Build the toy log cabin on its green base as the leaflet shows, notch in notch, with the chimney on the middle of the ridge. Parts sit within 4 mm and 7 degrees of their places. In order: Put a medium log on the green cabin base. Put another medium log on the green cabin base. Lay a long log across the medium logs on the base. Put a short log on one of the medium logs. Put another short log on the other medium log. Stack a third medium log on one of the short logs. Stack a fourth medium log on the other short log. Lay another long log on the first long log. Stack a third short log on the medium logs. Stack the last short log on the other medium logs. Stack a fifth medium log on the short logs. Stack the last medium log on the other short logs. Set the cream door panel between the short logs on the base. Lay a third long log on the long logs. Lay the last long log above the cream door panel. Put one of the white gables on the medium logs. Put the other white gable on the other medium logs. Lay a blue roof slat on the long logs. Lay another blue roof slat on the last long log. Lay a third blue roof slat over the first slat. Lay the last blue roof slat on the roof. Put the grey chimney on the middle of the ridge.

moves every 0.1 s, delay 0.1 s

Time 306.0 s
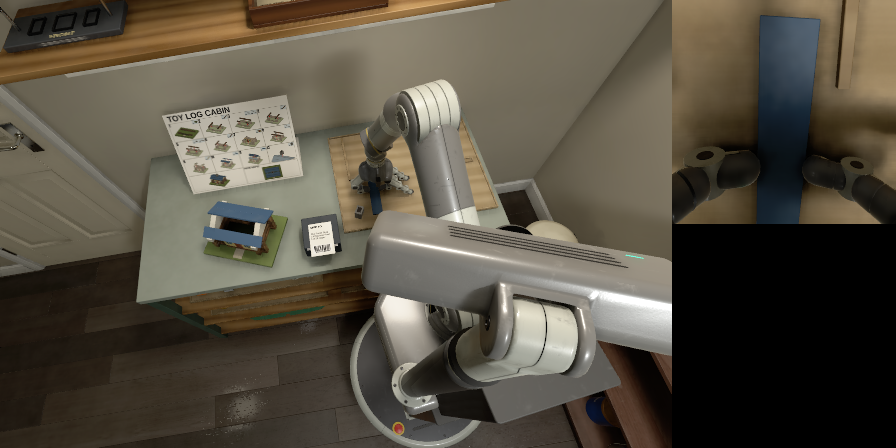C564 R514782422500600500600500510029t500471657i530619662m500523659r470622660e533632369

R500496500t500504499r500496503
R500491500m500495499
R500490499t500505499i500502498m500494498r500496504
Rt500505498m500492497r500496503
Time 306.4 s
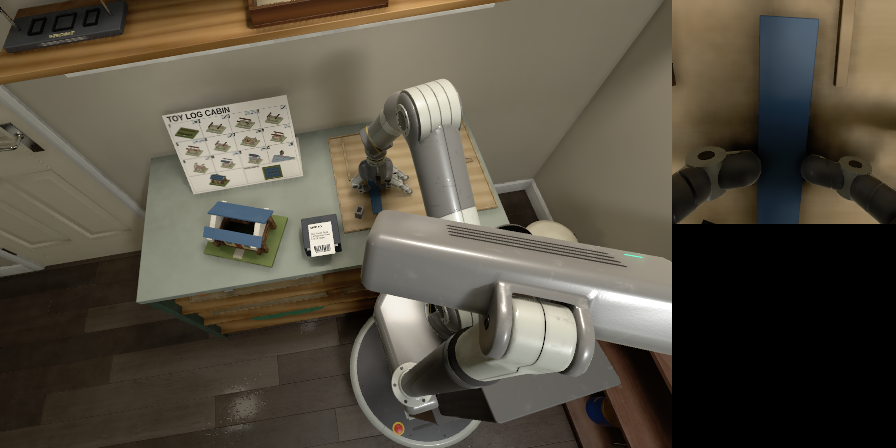C564 R514780422500600500599500510028t500471657i530616664m500523660r470617663e533631368

Rt500506498i500502498m500491496r500496503
R500500501t500507498m500490496r500499500
Ri500503497m500489495r500498501
Rt500508497i500504497m500488495r500497502
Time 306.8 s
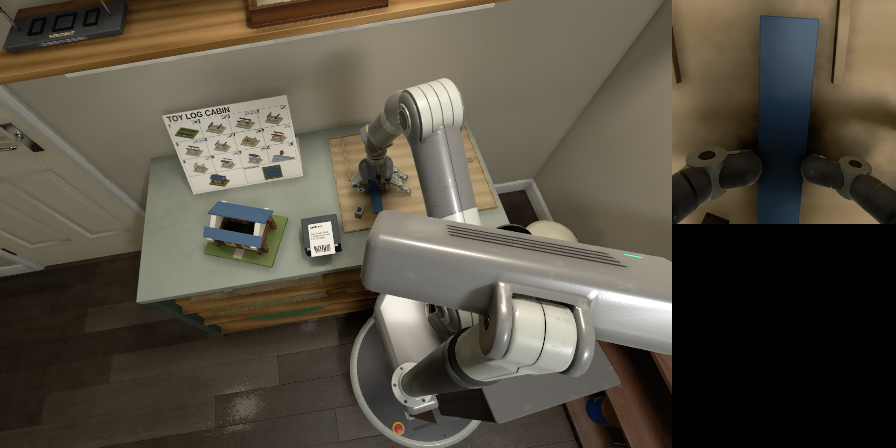C564 R514779422500600500599500510028t500472658i530613667m500523660r470613666e533630367

R500497500
R500484500t500509496i500504497m500487494r500496503
R499468500500498500500
R495452498500494499500i500501499m500485493r500496502
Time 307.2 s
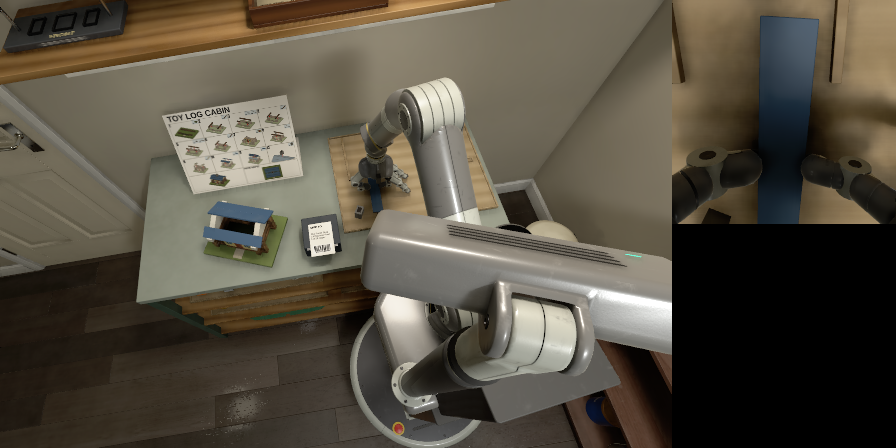C564 R514776422500600500600500510028t500472658i530614666m500523660r470610668e534628366

R490443496500490499500t500510495
R478444492500487498500i500500499m500484492r500497502
R466451488500485498500e497481472
R453464484500483498500t500511494i500502499m500482491r500497502e492488479
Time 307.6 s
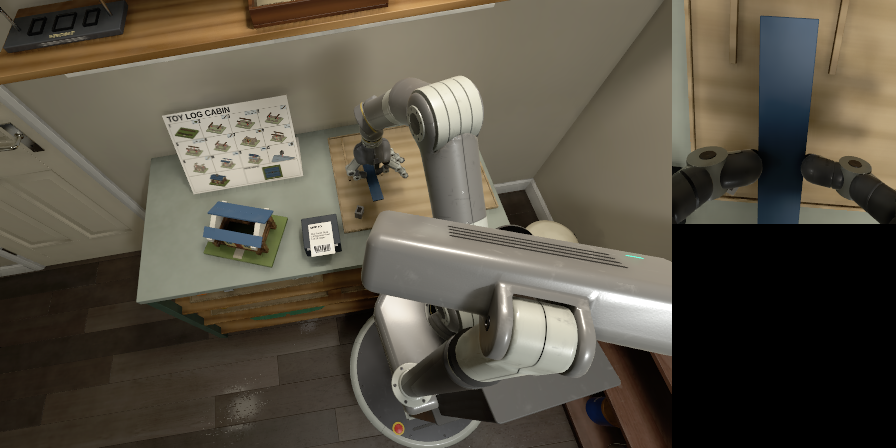C564 R511756421501600501598499521028t500472659i530611668m500523660r470606670e535616353

R445477480500482498500e485495486
R440489478500482497500t500512494i500503498m500481490r500497501
R439496478500481497500t500513494m500480490r500497501
R439500478501481498500t500513493i500499501m500480489r500497502
